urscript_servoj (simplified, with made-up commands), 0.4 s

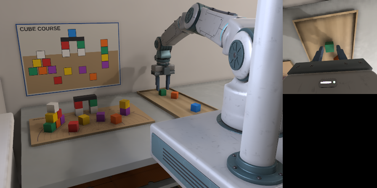R joints 20 74 20 43 -21 65 -2, 750 -157 44, 1 0 -100, -5 -100 0, 44. Torso joints 537. Base. Camera -318 469 382, 87 -41 -29, -43 -90 -1
servoj([0.3444, 1.2878, 0.3501, 0.7492, -0.3728, 1.1410, -0.0317])
rq_move(153)
set_torso([0.537])
set_base([0.000, 0.000, 0.0000])

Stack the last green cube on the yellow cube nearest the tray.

servoj([0.3402, 1.3184, 0.3442, 0.7389, -0.3738, 1.1177, -0.0320])
set_base([0.000, 0.000, -0.0001])
